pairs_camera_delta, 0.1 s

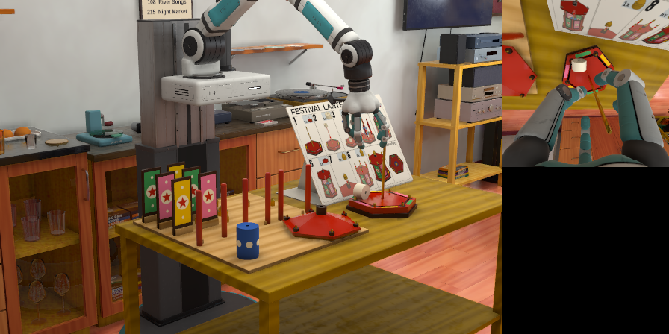R 323 -74 1994, 13 94 30, 99 -11 -10, 69, tips 0 -10 146, 35 -12 147, 35 48 146, -35 48 147, -27 -9 147. Base. Camera 605, 0 -97 -24

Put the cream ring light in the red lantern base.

position x=-15 y=+42 z=+23 rotation rx=+1.1 ry=+14.1 rz=+9.7 grip=-1 index index_x=+0 index_y=+0 index_z=+0 middle middle_x=+1 middle_y=+0 middle_z=+0 ring ring_x=+0 ring_y=+0 ring_z=+0 little little_x=+0 little_y=+0 little_z=+0 | base forward=+0 left=+0 turn_left=+0.0
